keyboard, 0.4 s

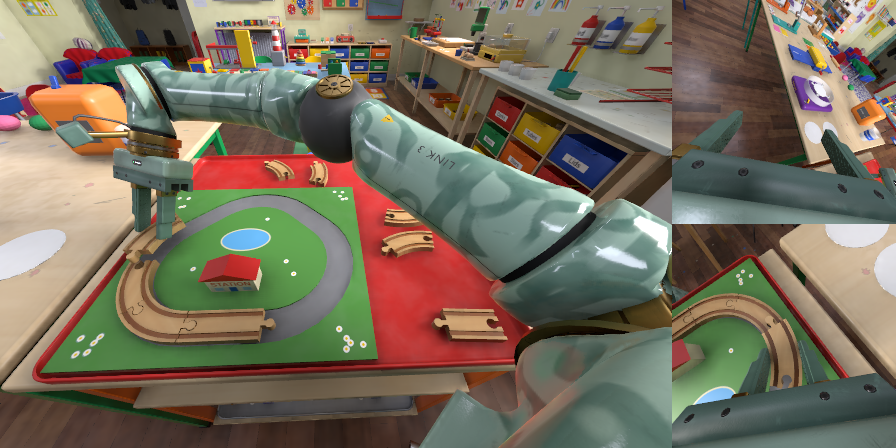R -310 272 266, -19 84 -51, -94 0 35, 39. L -467 42 -253, -74 50 45, 33 -32 89, 110. Base. Head -40 45. Camera 1067, 0 70 71, 100 0 0

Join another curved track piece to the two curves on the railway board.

R> d1 f3 s2 i1 q1 x10
